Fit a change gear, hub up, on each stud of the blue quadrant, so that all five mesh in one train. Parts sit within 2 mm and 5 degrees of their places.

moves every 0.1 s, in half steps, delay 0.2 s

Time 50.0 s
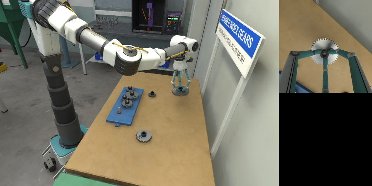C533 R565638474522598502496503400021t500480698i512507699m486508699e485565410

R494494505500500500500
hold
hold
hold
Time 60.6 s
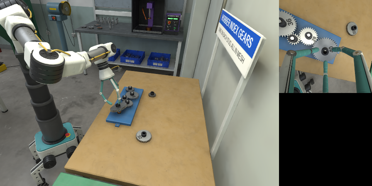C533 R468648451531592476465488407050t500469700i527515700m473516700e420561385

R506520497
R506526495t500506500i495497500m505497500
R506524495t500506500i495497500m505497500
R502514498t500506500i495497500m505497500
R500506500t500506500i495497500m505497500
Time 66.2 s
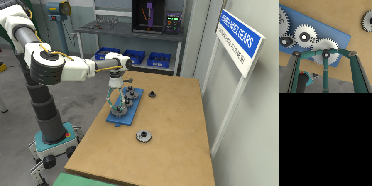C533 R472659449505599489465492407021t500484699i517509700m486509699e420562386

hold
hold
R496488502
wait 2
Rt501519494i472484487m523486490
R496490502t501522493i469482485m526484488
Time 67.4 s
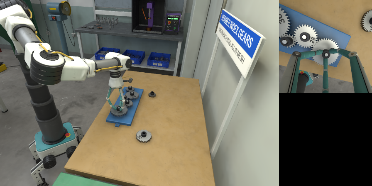C533 R472658449505599489465492407021t500484699i516509700m486508699e420562385

Rt500498500i501500500m499501500
R496482500t500498500i501500500m499501500
R498460500t500497500i502501500m498501500
R496432500502500496500t500491500i506504499m493504500
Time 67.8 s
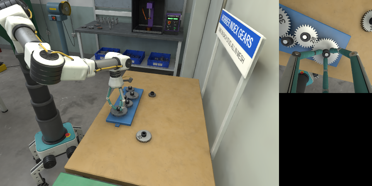C533 R472658449506599489465492407026t500482700i519511700m484509700e420562386

R494414501503500488500t500487500i510507499m488506500
R492400499506498477500t500486500i511507500m487507500
R492392499509498469500i506504500
R490386497510498463500
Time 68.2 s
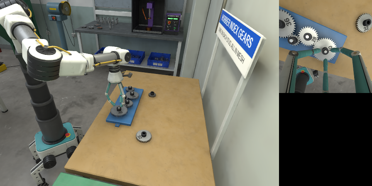C533 R472648449508599490465493406043t500472700i525514700m477513700e420556383

R488384499512498460500
R488408501509498469500
R490448503
hold
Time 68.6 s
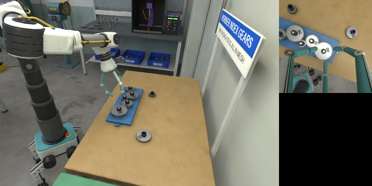C533 R472629449530595495466506406060t500464700i531518700m469518700e415532376

hold
hold
hold
R496496500
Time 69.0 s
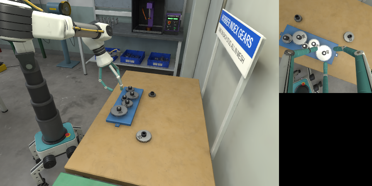C533 R472622450537593498467511406060t500464700i531518700m468518700e412523375

hold
hold
hold
hold
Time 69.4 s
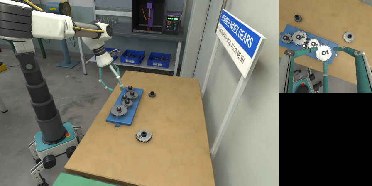C533 R472622449537593498467511406060t500464700i531518700m468518700e412523375

hold
hold
hold
hold
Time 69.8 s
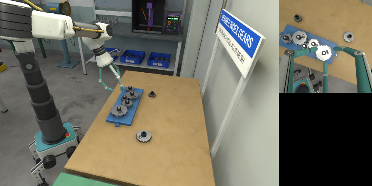C533 R472622449537593498467510406060t500464700i531518700m468518700e412523375

hold
hold
hold
hold
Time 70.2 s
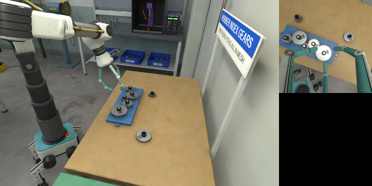C533 R472622449537593498467510406060t500464700i531518700m468518700e412523375

done
